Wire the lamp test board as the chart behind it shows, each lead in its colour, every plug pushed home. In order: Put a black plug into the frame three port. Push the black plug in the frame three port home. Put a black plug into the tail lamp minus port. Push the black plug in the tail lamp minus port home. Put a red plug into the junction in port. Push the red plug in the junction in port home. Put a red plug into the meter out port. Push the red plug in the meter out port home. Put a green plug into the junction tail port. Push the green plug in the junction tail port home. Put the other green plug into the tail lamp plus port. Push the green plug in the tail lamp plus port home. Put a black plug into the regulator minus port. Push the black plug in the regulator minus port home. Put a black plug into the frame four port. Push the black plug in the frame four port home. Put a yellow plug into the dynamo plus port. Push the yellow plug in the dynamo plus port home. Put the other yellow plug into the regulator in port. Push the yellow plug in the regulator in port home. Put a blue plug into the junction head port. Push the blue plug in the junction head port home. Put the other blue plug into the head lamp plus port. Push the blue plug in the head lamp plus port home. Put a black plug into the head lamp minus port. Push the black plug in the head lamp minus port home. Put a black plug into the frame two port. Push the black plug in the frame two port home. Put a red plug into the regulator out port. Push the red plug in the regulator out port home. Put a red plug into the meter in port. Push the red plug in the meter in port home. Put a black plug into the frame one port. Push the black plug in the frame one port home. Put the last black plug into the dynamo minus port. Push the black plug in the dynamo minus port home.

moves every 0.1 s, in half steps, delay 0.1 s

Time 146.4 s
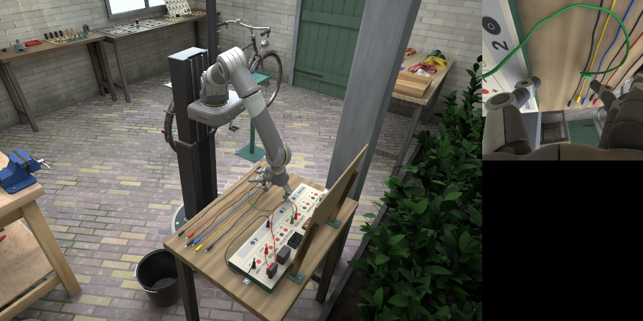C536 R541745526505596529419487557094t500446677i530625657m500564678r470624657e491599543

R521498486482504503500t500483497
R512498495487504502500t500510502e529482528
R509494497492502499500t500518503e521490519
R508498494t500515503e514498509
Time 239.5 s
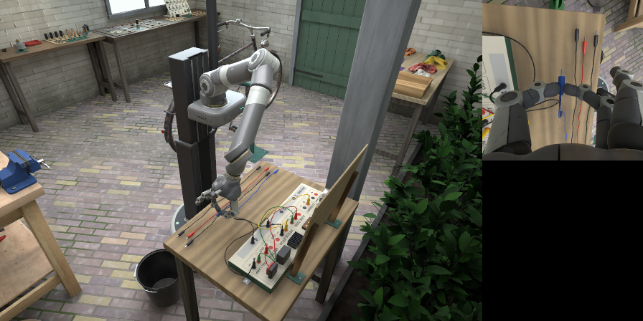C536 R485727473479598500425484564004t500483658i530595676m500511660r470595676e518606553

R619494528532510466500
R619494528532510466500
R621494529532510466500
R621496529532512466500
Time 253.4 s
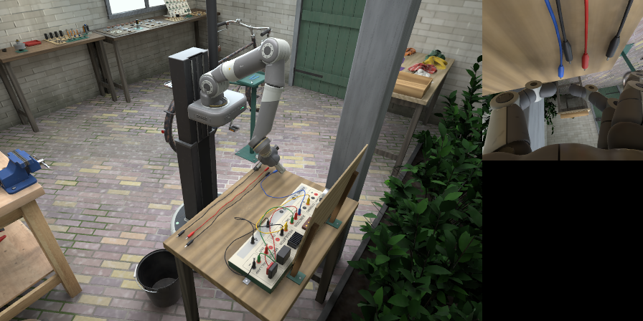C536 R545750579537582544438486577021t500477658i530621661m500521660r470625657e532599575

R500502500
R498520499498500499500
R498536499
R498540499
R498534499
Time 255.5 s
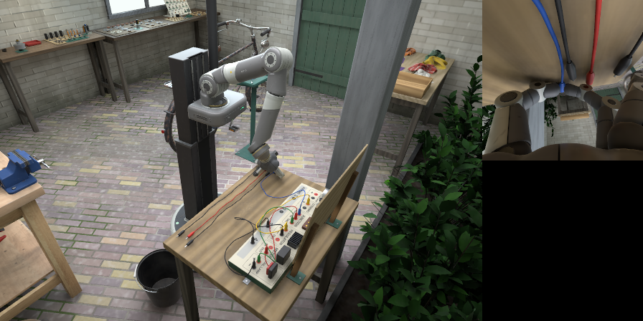C536 R544759579537582544438486578005t500483657i530620661m500512660r470622660e535607571

R488470492t500504498i500493505m500495498r500496503
R480464485i500492506m500494498r500495504
R476464482t500505498i500492505m500493497r500492506
R478466482i500492505r500492506
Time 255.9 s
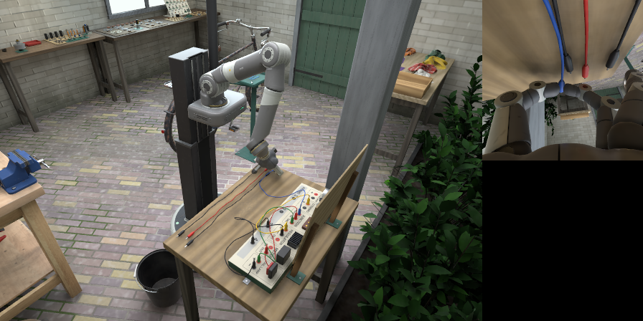C536 R541752576537582543439487578005t500483658i530613666m500511660r470617664e531600572

R485478487i500492505r500492505
R493490496t500505497i500492504r500493504
Ri500492504r500494504
Ri500492504r500493504
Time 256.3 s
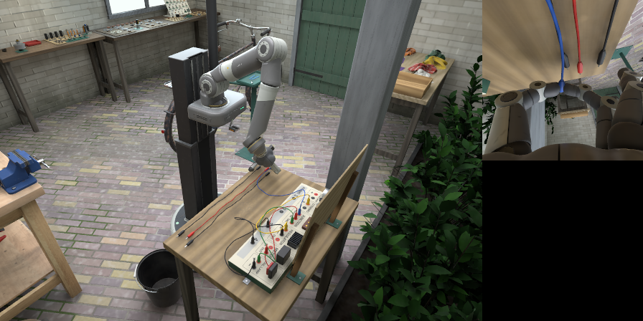C536 R538748574537582544438486578005t500483658i530603672m500511660r470607670e529597572

Rr500493504
Ri500496503r500497502
R501496498497498501500i500497502r500497501
R508474494487492506500
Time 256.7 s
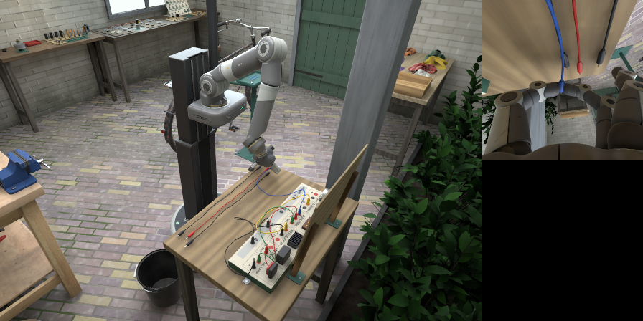C536 R538748574537582544438486577005t500483658i530597675m500511660r470601674e529597572

R516452490477488512500
R521440488471484518500t500506497m500492496r500497501e484422600
R525436483467482519500t500507496m500491495r500496501e476424608
R531442476464480520500m500489494e481442610
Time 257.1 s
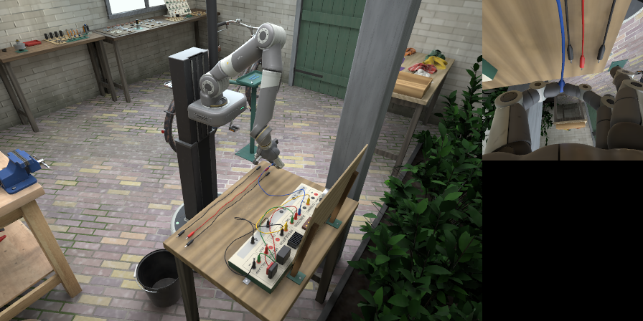C536 R542737571524592531432493573004t500483658i530595676m500511660r470597675e525582592

R536452472464480520500t500508495m500488493r500498501e495466606
R547464465462480521500t500510494m500485491e511490602
R556476457459478522500e531514605
R560484450457476524500
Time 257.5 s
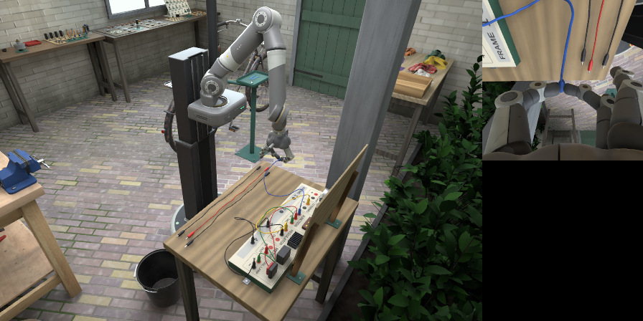C536 R548729565509599511423500564004t500483658i530595676m500511660r470595676e525577609

R565490448457476524500
R568494446457478522500
R566494446455478521500
R564494445455476523500
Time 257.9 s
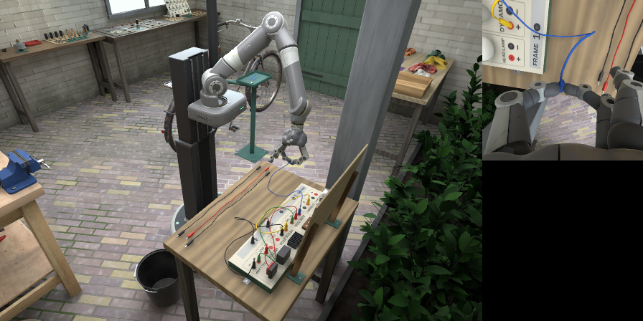C536 R563726551492597476412504547004t500484658i530595676m500511660r470595676e540594636

R566496446455476523500
R566498446455476521500
R562498444455476521500
R557502447455476521500
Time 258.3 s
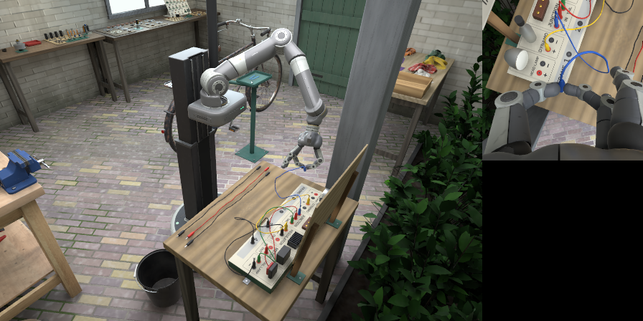C536 R575724540484584448405501531004t500484658i530595676m500511660r470595676e548613649

R550514457457476522500
R540530467462480519500
R530550472472486514500
R519564479482490509500
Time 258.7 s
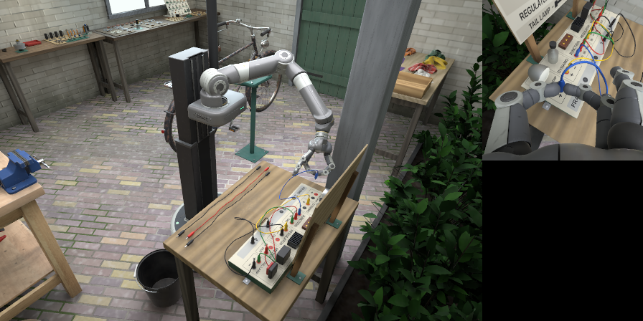C536 R587728529483560422402492515004t500484658i530595676m500511660r470595676e552648660

R508568488488492505500m500484490e489614513
R501556496491494501500m500485491e484594516
R499534502496496501500m500484491e489552509
R500512500i500499500m500485491
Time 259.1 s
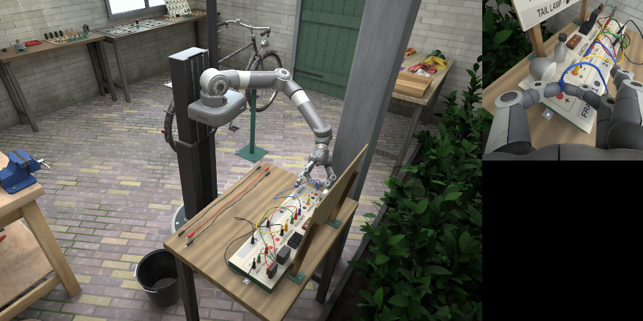C536 R589741527485553416401489512004t500484658i530595676m500511660r470595676e550667662

R498504499t500507496m500489494r500499500
Rt500505497m500492496
hold
Rr500501500
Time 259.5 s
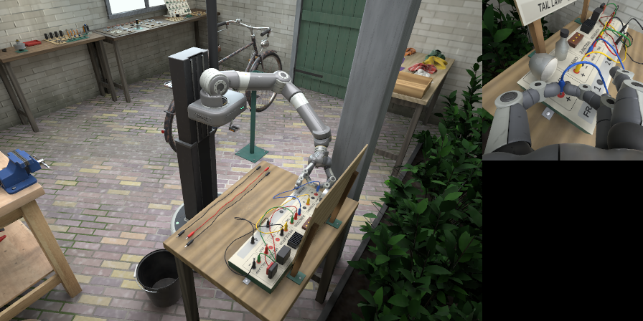C536 R589742527485553416401490511004t500483658i530594676m500511661r470593676e550667662

R499502497t500507496i500501500m500489494
R498506499
R500510500m500488493
R500510500
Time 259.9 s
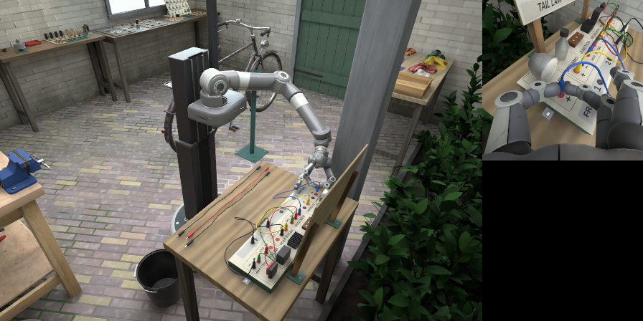C536 R589742527485553416401489511004t500483658i530595676m500511661r470595676e550668661

R500508500
R500508500
R500508500
R500506500
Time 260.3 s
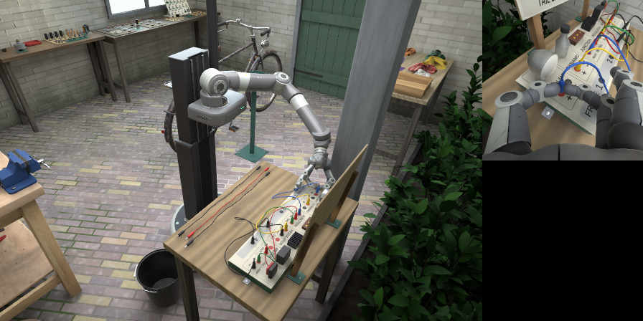C536 R589744527485553416401489511004t500483658i530595676m500511661r470595676e550669661

Rt500508496
Rt500510495m500485492
Rt500511494m500483490
Rt500512492m500481488
